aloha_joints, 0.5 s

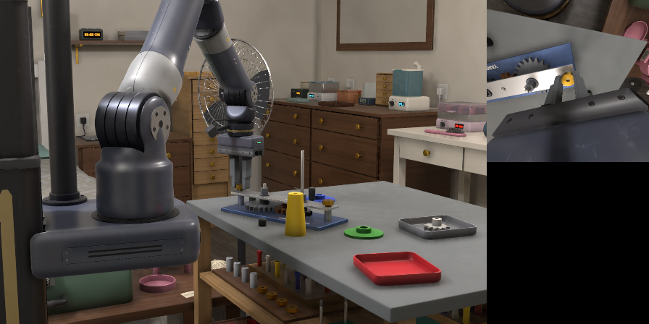R joints -47 45 87 0 48 -167, 376 345 66, 0 0 -100, -56 83 0, 23. Torso joints 465. Base. Camera -138 -1289 389, 30 94 -16, 95 -30 -1
[-0.828, 0.789, 1.520, 0.001, 0.830, -2.908, 0.21, 0.465, 0.000, 0.000, 0.000]

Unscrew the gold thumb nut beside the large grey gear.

[-0.829, 0.789, 1.518, -0.001, 0.828, -2.927, 0.30, 0.465, 0.000, 0.000, 0.000]
